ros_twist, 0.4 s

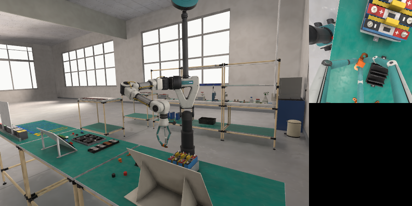R 399 -201 135, 0 0 -100, 72 -70 0, 18, tips 0 -15 198, 14 8 199, -14 7 199. Base. Camera 1608 -115 622, -98 -12 -14, -12 99 -4

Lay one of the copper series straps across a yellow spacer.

twist: {linear: {x: 0.124, y: 0.238, z: 0.032}, angular: {x: 0.02, y: -0.01, z: 0.38}}
gripper: {position: 0.003}
thumb: {thumb_x: 0.000, thumb_y: 0.000, thumb_z: 0.000}
index: {index_x: 0.000, index_y: 0.000, index_z: 0.000}
middle: {middle_x: 0.000, middle_y: 0.000, middle_z: 0.000}
cmd_vel: {linear: {x: 0.000, y: 0.000}, angular: {z: 0.000}}
